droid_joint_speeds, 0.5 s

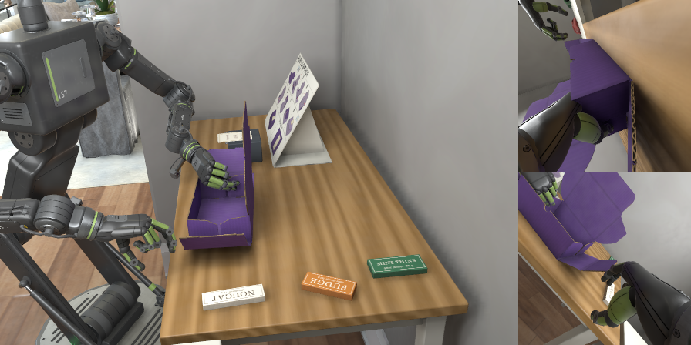R joints 3 54 -11 102 78 -34 -40, 495 -307 81, 40 12 -91, 69 61 39, 60, tips 15 10 125, 24 84 125, 6 85 125, -10 40 66, -21 39 60. L joints 30 37 -70 108 -25 -45 2, 507 88 50, 85 28 -44, -31 95 1, 0, tips 16 -36 124, 25 -48 125, 6 -48 125, -10 -43 56, -22 -42 51. Torso joints 458. Base. Camera 1048 -1016 701, -34 82 -45, 93 36 -6

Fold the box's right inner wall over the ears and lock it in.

[0.40, -0.48, -0.08, -0.27, -0.84, -0.16, 0.76, 0.38, 0.000, 0.000, 0.000, 0.000, 0.000, 0.000, 0.000, 0.000, 0.000, 0.000, 0.000, 0.000, 0.000, 0.000, 0.000, 0.00, 0.00, 0.00, 0.00, 0.00, 0.00, 0.00, 1.00, 0.000, 0.000, 0.000, 0.000, 0.000, 0.000, 0.000, 0.000, 0.000, 0.000, 0.000, 0.000, 0.000, 0.000, 0.000, 0.001, 0.000, 0.000, 0.000]
